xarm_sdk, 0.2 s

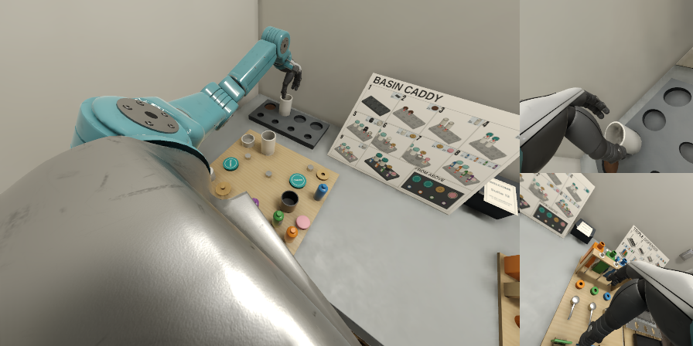R 461 -371 201, 1 0 -100, 100 0 1, 96, tips 15 -12 123, 21 106 124, 4 106 125. L 597 558 139, 0 2 -100, -96 -27 -1, 66, tips 15 -6 125, 21 -87 126, 4 -87 125. Base. Camera 106 59 538, 32 47 -82, 83 -56 0
right.set_servo_cartesian([461.3, -370.7, 201.4, 179.5, 0.2, 90.1])
right.set_gripper_position(850)
right.move_thumb(15.0, -12.0, 123.1)
right.move_index(21.2, 105.6, 124.3)
right.move_middle(4.0, 106.3, 125.3)
left.set_servo_cartesian([596.5, 558.4, 139.0, -179.5, 0.9, -74.3])
left.set_gripper_position(583)
left.move_thumb(15.0, -6.4, 124.6)
left.move_index(21.3, -87.3, 125.7)
left.move_middle(4.4, -87.2, 125.5)
base.move(0.0, 0.0, 0.0)

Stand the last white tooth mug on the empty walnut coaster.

right.set_servo_cartesian([461.1, -370.7, 201.7, 179.5, 0.2, 90.1])
left.set_servo_cartesian([584.4, 519.3, 165.0, -179.8, 0.6, -80.8])
left.set_gripper_position(585)
left.move_thumb(15.0, -5.8, 124.6)
left.move_index(21.3, -87.7, 125.7)
left.move_middle(4.4, -87.6, 125.5)
